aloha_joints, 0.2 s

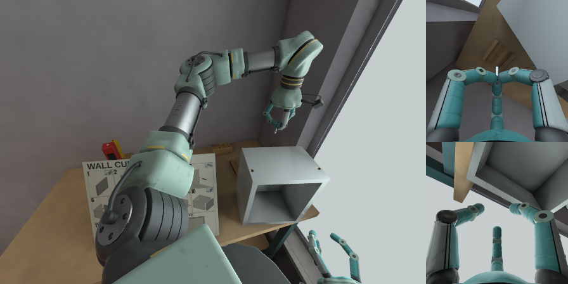R joints 9 25 -46 120 10 -17 23, 444 42 884, 66 75 5, -2 -4 100, 50, tips 0 -33 147, 28 16 147, -28 16 146. L joints 123 46 -107 85 -116 122 -137, 530 336 1111, 7 6 -100, -65 -75 -9, 2, tips 0 10 131, 7 -4 131, -8 -4 131. Torso joints 328. Base. Head 57 36. Camera 73 75 1378, 44 68 -59, 84 -55 0
[2.140, 0.810, -1.860, 1.480, -2.024, 2.124, -2.388, 0.02, 0.000, 0.010, 0.131, 0.007, -0.004, 0.131, -0.008, -0.004, 0.131, 0.157, 0.431, -0.796, 2.100, 0.173, -0.301, 0.405, 0.35, 0.000, -0.033, 0.147, 0.028, 0.016, 0.147, -0.028, 0.016, 0.146, 0.328, 0.000, 0.000, 0.000, 0.994, 0.626]

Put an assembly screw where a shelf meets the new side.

[2.149, 0.677, -1.793, 1.514, -1.959, 2.156, -2.304, 0.00, 0.000, 0.006, 0.128, 0.002, -0.001, 0.127, -0.003, -0.001, 0.128, 0.158, 0.431, -0.797, 2.100, 0.173, -0.302, 0.405, 0.35, 0.000, -0.033, 0.147, 0.028, 0.016, 0.147, -0.028, 0.017, 0.146, 0.328, 0.000, 0.000, 0.000, 0.992, 0.626]
